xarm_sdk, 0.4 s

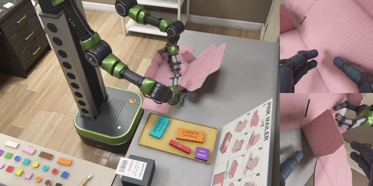R 606 -160 73, 11 93 -34, -44 35 83, 92, tips 0 -55 146, 12 54 146, -12 54 146. L 529 -12 29, 26 -51 -82, -61 57 -55, 30, tips 0 22 144, 12 -24 146, -12 -25 147. Base. Camera 818 -1085 1096, -29 60 -75, 93 35 -9
right.set_servo_cartesian([606.3, -159.5, 72.8, 112.2, 26.4, -176.2])
right.set_gripper_position(622)
right.move_thumb(0.0, -55.3, 145.6)
right.move_index(11.5, 54.2, 146.4)
right.move_middle(-11.5, 54.0, 146.4)
left.set_servo_cartesian([529.5, -12.2, 29.0, -146.1, -9.1, -139.4])
left.set_gripper_position(199)
left.move_thumb(0.0, 22.0, 143.9)
left.move_index(11.5, -24.3, 146.1)
left.move_middle(-11.5, -24.9, 146.9)
base.move(0.0, 0.0, 0.0)

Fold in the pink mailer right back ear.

right.set_servo_cartesian([602.2, -115.5, 68.4, 113.7, 31.7, -173.5])
right.set_gripper_position(641)
right.move_thumb(0.0, -57.0, 145.5)
right.move_index(11.5, 54.9, 146.3)
right.move_middle(-11.5, 54.7, 146.3)
left.set_servo_cartesian([524.7, -11.1, 13.1, -146.3, -9.7, -139.4])
left.set_gripper_position(447)
left.move_thumb(0.0, 58.8, 146.1)
left.move_index(11.5, -24.0, 146.3)
left.move_middle(-11.5, -24.5, 146.5)
base.move(0.0, -0.1, 0.0)
